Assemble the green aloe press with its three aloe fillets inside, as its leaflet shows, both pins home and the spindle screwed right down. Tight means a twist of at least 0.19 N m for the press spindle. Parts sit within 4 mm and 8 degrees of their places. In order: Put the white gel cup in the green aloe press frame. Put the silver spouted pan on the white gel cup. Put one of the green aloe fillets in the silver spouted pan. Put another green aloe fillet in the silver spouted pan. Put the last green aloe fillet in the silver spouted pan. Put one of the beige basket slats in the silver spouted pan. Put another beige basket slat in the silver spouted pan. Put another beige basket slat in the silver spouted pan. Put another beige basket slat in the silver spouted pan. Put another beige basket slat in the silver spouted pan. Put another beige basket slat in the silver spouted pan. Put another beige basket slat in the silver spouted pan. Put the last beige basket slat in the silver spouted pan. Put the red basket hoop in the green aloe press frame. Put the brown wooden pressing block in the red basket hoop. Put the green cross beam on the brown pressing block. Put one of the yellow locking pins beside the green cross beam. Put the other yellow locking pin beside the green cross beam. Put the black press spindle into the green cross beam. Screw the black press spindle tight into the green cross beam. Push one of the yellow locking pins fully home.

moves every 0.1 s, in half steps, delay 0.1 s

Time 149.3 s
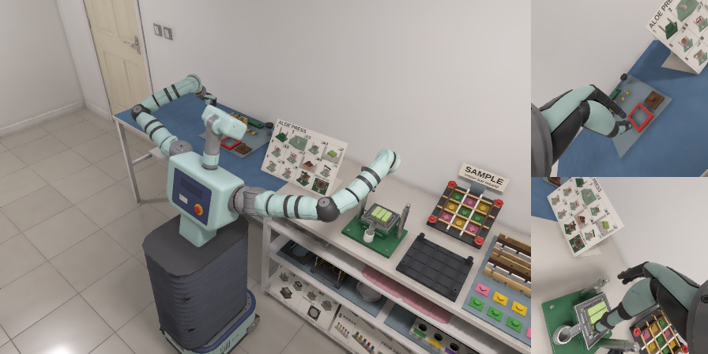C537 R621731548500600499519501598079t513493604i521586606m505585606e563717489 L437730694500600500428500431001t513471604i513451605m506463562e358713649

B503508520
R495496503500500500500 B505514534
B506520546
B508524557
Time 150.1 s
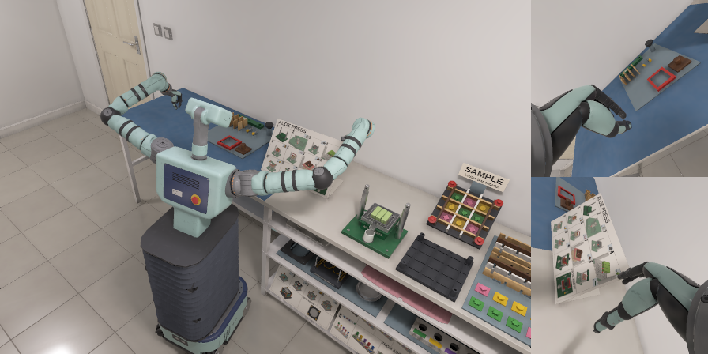C537 R602732612500600499491501600079t513493604i521586606m505585606e563717535 L386730702500600500450500414001t513471604i513451605m506463562e325713638

B508529568
B508526561
B507522551
B506517540
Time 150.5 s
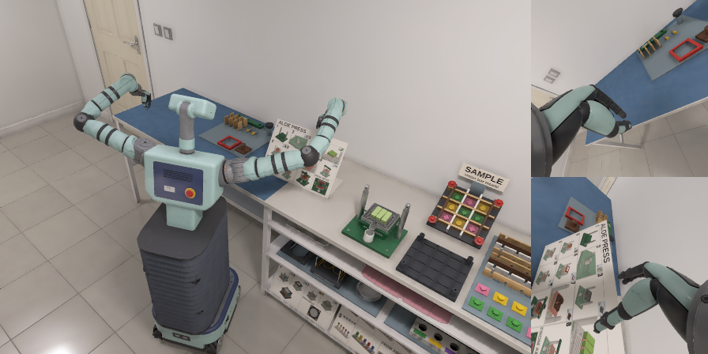C537 R577731653501600499472501596079t513493604i521586606m505585606e554717571 L347730699500600500468500405001t513471604i513451605m506463562e300713624

B504511526
B502505513
B502502509
B507504517
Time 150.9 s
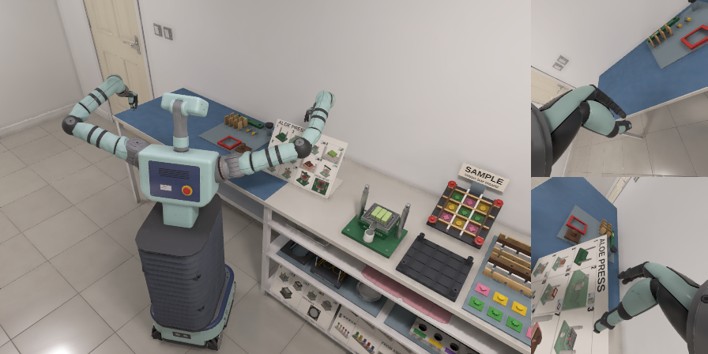C537 R567731667501600500465501594079t513493604i521586606m505585606e549717586 L334730696500600500474500403001t513471604i513451605m506463562e291713616

B513508531
B519512544
B523516556
B526518564
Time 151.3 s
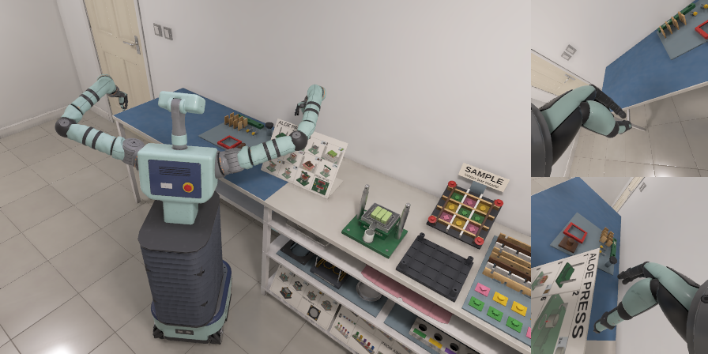C537 R553732690500600500455500589079t513493604i521586606m505585606e544718604 L319729694500600500485500401001t513471604i513451605m506463562e285713611

B528519569
B528520571
B528520570
B526518565
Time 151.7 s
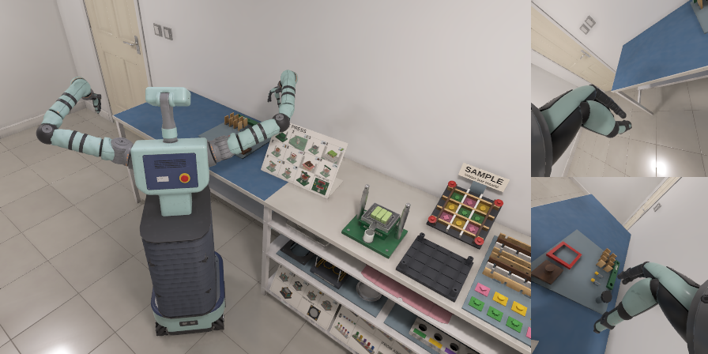C537 R517732730500600500437500578079t513493604i521586606m505585606e527717643 L287730684500600500506500400001t513471604i513451605m506463562e272713596

B523515557
B519513546
B513509533
B507505519
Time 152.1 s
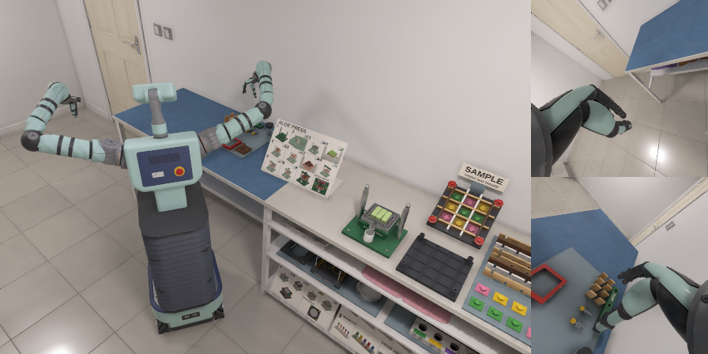C537 R484731754501600500426501567079t513493604i521586606m505585606e507717672 L264730673500600500522500402001t513471604i513451605m506463562e264713582

hold
hold
hold
hold
